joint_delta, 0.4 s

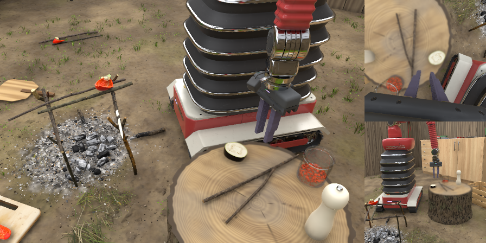R joints -73 77 95 -2 8 64, 164 468 405, 0 -1 -100, 20 -98 1, 30. Camera 536 1009 968, -18 -74 -65, -97 24 1

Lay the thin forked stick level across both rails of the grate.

R436578389510532519500
